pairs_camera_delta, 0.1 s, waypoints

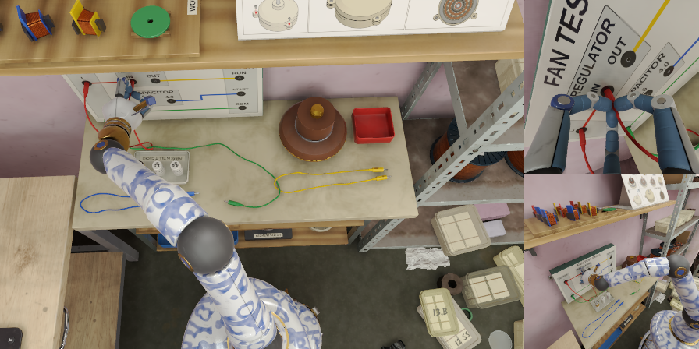R -333 -214 1076, -3 -70 71, 3 71 70, 5, tips 0 -8 130, 9 7 131, -9 7 131. Base. Camera 1129, -1 -36 -93

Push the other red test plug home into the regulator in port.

position x=+0 y=-11 z=+6 rotation rx=-0.6 ry=+0.1 rz=+0.2 grip=-5 thumb thumb_x=+0 thumb_y=+7 thumb_z=-4 index index_x=-13 index_y=-9 index_z=-9 middle middle_x=+13 middle_y=-8 middle_z=-8 | base forward=+0 left=+0 turn_left=+0.0
